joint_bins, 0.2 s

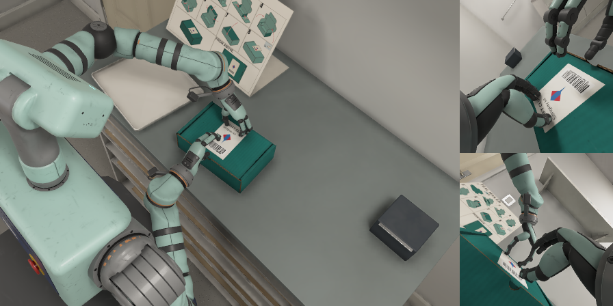R joints 9 9 -54 116 -54 -63 85, 423 10 117, 83 9 -56, 55 6 83, 44, tips 13 9 104, 18 65 105, 3 65 106. L joints 75 39 -72 81 114 -57 -20, 526 23 85, 0 -1 -100, -15 99 -1, 40, tips 13 -13 104, 18 -65 105, 4 -65 105. Torso joints 250. Base. Camera -15 -462 1110, 39 36 -85, 72 -69 4

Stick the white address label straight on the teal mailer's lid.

124 128 125 134 127 126 125 128 128 128 128 128 128 128 128 128 128 128 128 128 128 128 128 128 124 128 128 128 128 128 128 128 128 128 128 128 128 128
